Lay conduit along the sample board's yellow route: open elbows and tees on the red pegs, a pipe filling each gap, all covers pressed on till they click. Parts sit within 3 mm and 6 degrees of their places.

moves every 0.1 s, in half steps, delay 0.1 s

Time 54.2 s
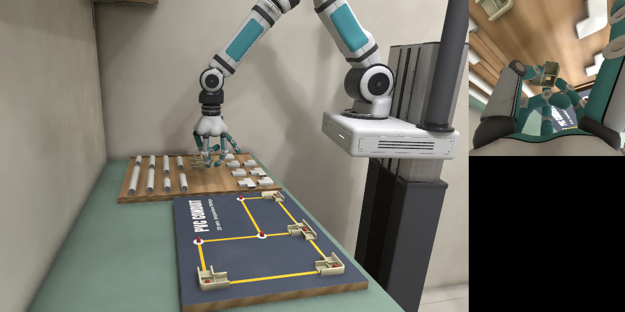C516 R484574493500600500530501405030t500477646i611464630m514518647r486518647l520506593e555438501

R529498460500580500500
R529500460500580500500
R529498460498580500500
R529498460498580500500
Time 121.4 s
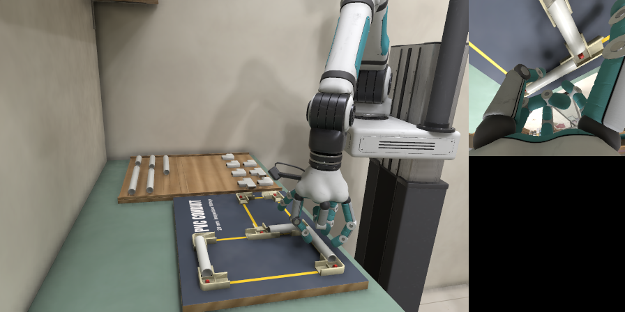C516 R543581396500600500598500518045t500483647i611464630m522530647r478530647l520506593e578444456

R451462565500544500500
R436480590500560500500
R427492599500566500500
R427496599500566500500
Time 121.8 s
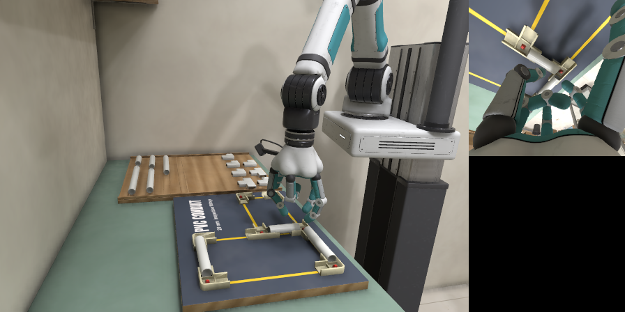C516 R532574411500600500598500482045t500483647i611464630m522530647r478530647l520506593e576438466

R429498599502566500500
R429500599502566500500
R427498599500566500500
R427498599500568502500
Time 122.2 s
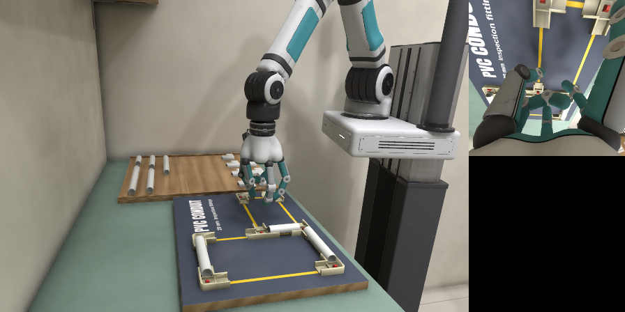C516 R515574433501600500577499436045t500483647i611464630m522530647r478530647l520506593e569436475

R427498599502568502500
R429498599502566500500
R429498599502566500500
R429498599502566500500
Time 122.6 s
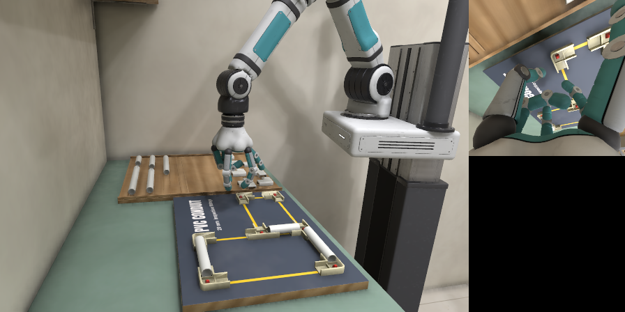C516 R498574455500600499534499406045t500483647i611464630m522530647r478530647l520506593e562437484

R429498599502566502500
R427498599502566502500
R429500599500566500500
R427498599500566500500
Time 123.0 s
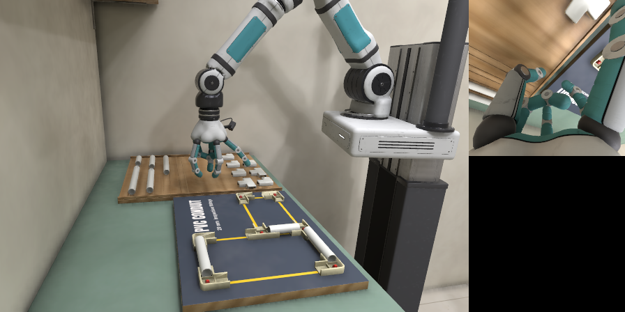C516 R480574479501600499477499403045t500483647i611464630m522530647r478530647l520506593e552442495

R429498599502566502500
R429498599502566502500
R429498599500566500500
R429498599500566500500
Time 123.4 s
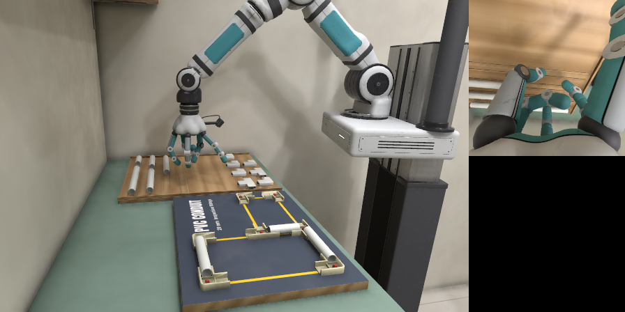C516 R465574498500600499437500423045t500483647i611464630m522530647r478530647l520506593e545446502

R429498599502566502500
R431500595502564502500
R442508582500554500500
R456516563500542500500
